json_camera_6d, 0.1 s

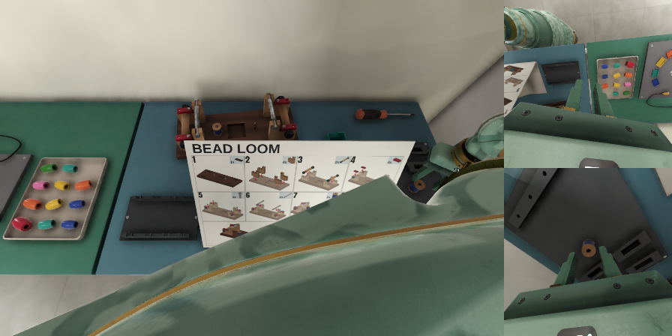R 464 34 588, 0 45 89, -86 -45 23, 42. L -406 42 295, 3 51 86, -95 -26 19, 22. Base. Head -23 63. Camera 596, 0 -45 -89
{"right": {"position": [0.464, 0.034, 0.588], "rotation": [-0.507, 0.769, -0.390, -0.862, -0.450, 0.232], "gripper": 0.042}, "left": {"position": [-0.406, 0.042, 0.295], "rotation": [-0.321, 0.820, -0.474, -0.947, -0.264, 0.185], "gripper": 0.022}, "base": [0.000, 0.000, 0.000], "head": [-0.399, 1.100]}

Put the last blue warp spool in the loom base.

{"right": {"position": [0.462, 0.034, 0.588], "rotation": [-0.506, 0.769, -0.390, -0.862, -0.450, 0.232], "gripper": 0.042}, "left": {"position": [-0.406, 0.042, 0.295], "rotation": [-0.320, 0.820, -0.475, -0.947, -0.262, 0.185], "gripper": 0.022}, "base": [0.000, 0.000, 0.000], "head": [-0.399, 1.100]}
